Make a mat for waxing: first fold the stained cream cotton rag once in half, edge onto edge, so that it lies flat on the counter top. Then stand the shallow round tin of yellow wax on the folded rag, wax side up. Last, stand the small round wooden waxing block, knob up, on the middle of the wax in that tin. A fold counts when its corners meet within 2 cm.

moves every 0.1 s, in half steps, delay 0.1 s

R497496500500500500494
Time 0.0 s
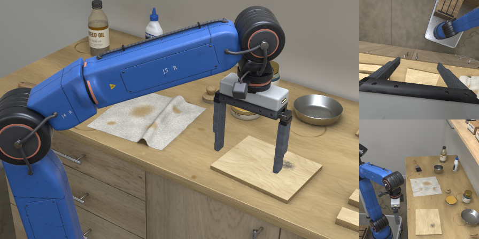C531 R539678508501600500417501556128

R490500510
R480506526500498500484
R468510547
R458514563500498500472
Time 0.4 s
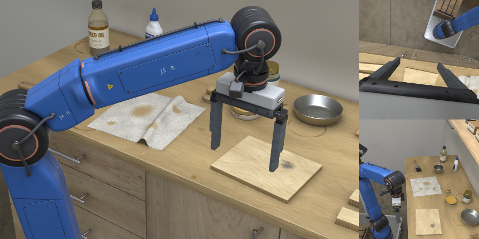C531 R536679512501600500417501556127

R452518573500498500500
R448522579500496500488
R446522583
R446522583503498500488
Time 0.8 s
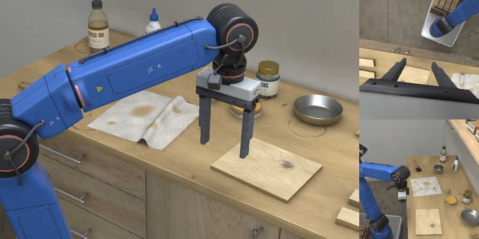C531 R526684528501600499416502554088

R446522583503496500500
R445522584501496502488
R446522583
R446524583504498502487
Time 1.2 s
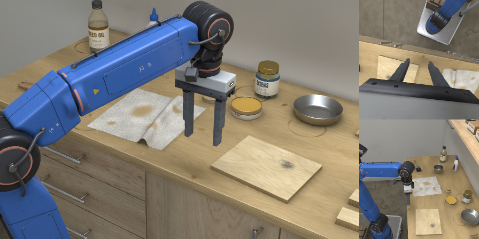C531 R515689546501600499415502552064

R446526583504496502500
R448530582501496502494
R449534580501496502500
R451540579
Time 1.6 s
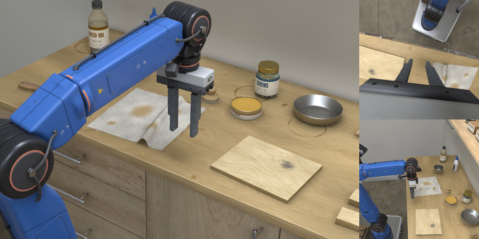C531 R504696563501600499414501550045

R455544571
R460546561
R470540548
R480530535
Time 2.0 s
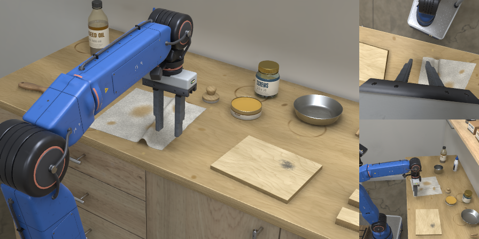C531 R496706578500600499413501549045

R487516519
R492504506
hold
hold
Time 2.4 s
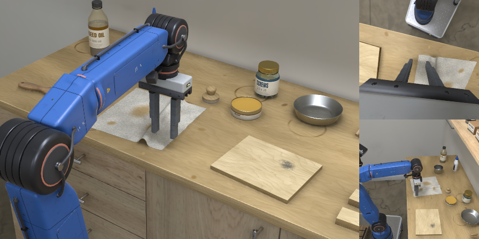C531 R493709581500600500413500550045

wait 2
R497496500
R497494500
hold
R497496500
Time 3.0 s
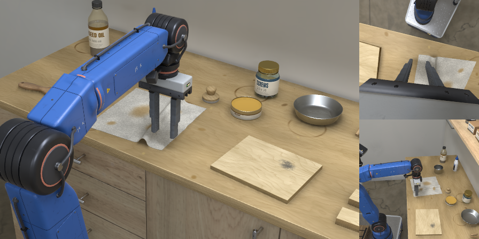C531 R493709581500600500413500550045

hold
R497496500500500500494
R497506500500498500500
R497522500500496500486
R496532501500496500500
R496538501500494500497
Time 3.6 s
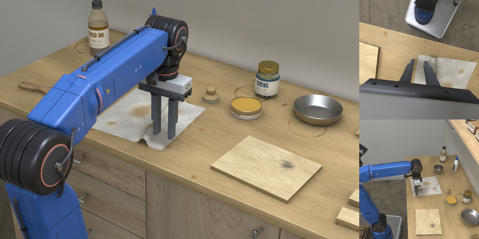C531 R493711581500600500412500548031

R496534501
R497528500502496499500
R497516500
hold
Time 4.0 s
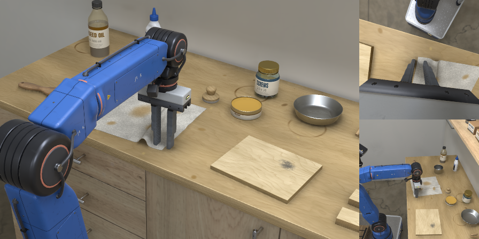C531 R493719581500600501411500545028

R500504500
R500502500
R498502501499500498500
hold
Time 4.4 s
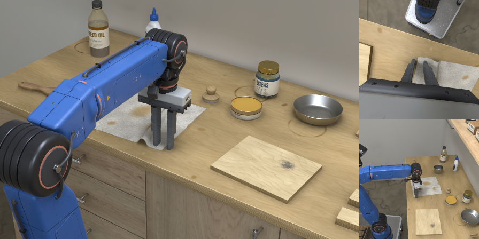C531 R493719581499600501411499545028

hold
R499502498499500498491
R496500501
R493500504500500500482
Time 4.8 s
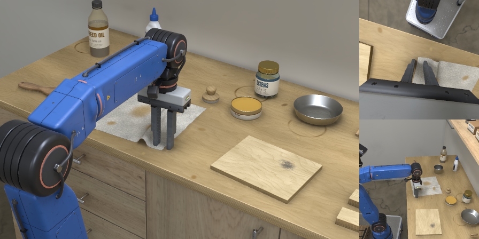C531 R493719582500600500410500545028

R490502503
R488500505499500498495
R488500505499500498495
hold
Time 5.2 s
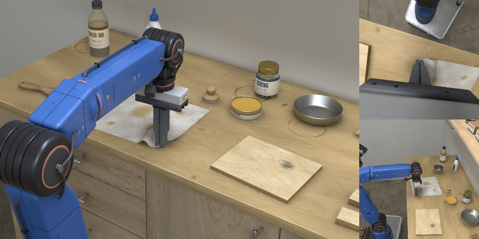C531 R491719582500600500410500544002

R496502501
R496500501
hold
hold
R496498501
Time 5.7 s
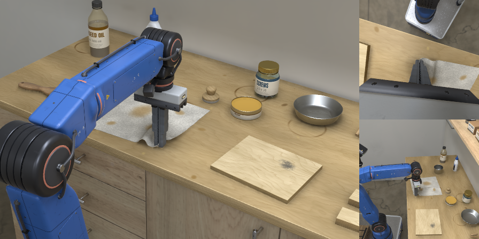C531 R490719583500600500410500544002

R482484507500502500500
R469466515
R454446522
R443434529500502500500
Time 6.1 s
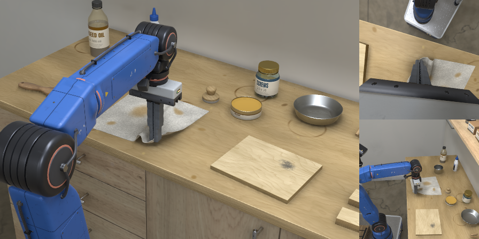C531 R486715585500600500411500545002

R437426534
R434428536
R427446537501502502500
R422472541501504502500
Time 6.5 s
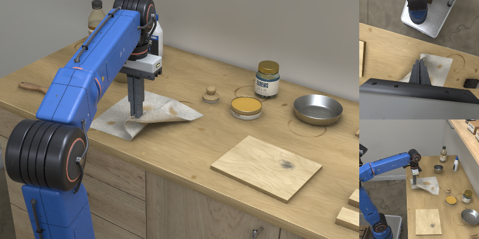C531 R473700592501600500411501546002

R422502541
R428530538
R433544535498502501500
R439546532
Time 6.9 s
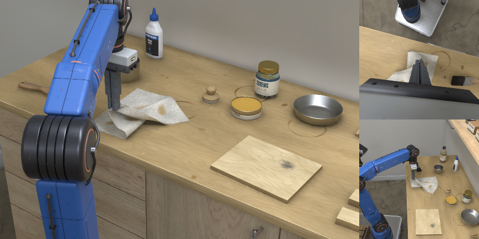C531 R455704601501600500412501548002

R451538525501502502500
R464526516
R481512508
hold
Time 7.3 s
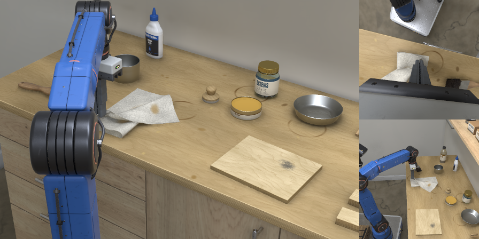C531 R448710605501600500413501549002

hold
hold
R490506503500502500500
R482516507500504500500
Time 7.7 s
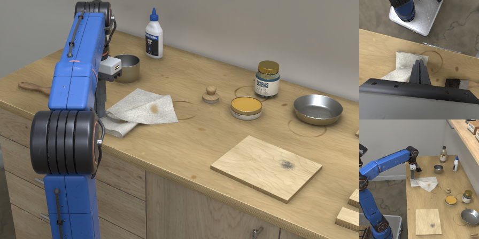C531 R448711606500600500413500549002

R478522511500504500500
R475522510500504500500
R476520509500504500500
R482514507500504500520
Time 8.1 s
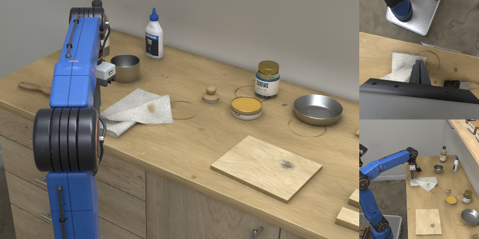C531 R443716608500600500414500552002

R491506505
hold
hold
hold
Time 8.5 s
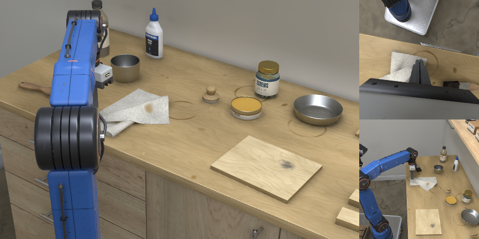C531 R442717609500600500415500553017

hold
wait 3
R499478498
R502456499
R514442499502508499500
